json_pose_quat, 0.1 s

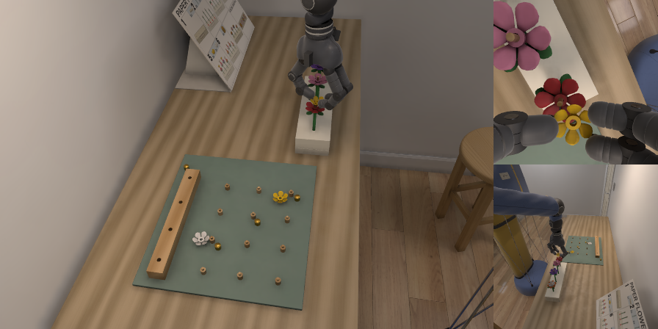R 628 -271 162, -6 1 -100, -95 31 6, 23, tips 0 -26 158, 15 19 160, -15 19 160. Base. Camera 427 575 817, 31 -63 -71, -92 -39 -6
{"arm": {"position": [0.628, -0.271, 0.162], "rotation": [0.022, 0.588, -0.808, -0.023], "gripper": 0.023, "thumb": [0.000, -0.026, 0.158], "index": [0.015, 0.019, 0.160], "middle": [-0.015, 0.019, 0.160]}, "base": [0.000, 0.000, 0.000]}

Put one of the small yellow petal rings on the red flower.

{"arm": {"position": [0.630, -0.273, 0.162], "gripper": 0.020, "thumb": [0.000, -0.024, 0.158], "index": [0.015, 0.017, 0.159], "middle": [-0.015, 0.019, 0.159]}}
